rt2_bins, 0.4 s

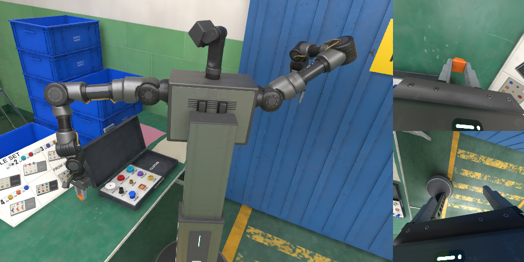R 373 -493 1299, 0 0 -100, -1 -100 0, 110. L -17 591 879, 0 1 -100, 50 87 1, 29. Base. Camera -997 122 1845, 87 -6 -50, -3 -100 8

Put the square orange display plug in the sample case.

0 128 128 128 128 128 128 0 120 76 141 128 128 136 255 128 128 128
